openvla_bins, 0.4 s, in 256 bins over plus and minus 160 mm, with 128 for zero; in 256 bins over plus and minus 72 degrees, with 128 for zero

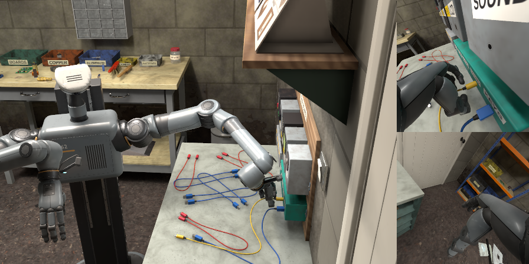R -418 279 1258, 3 89 45, 19 43 -88, 96, tips 17 -13 122, 29 106 123, 6 107 125, -18 107 121. L 278 257 1543, 39 84 37, -13 45 -88, 14, tips 17 -25 108, 26 -67 109, 6 -44 75, -13 -40 66. Base. Camera 1002, -3 -89 -45

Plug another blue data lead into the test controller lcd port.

128 128 128 128 128 128 255 128 128 128 128 128 128 128 128 128 128 128 128 103 107 126 127 126 129 24 128 127 128 128 130 127 128 128 128 128 128 128 128 128 128
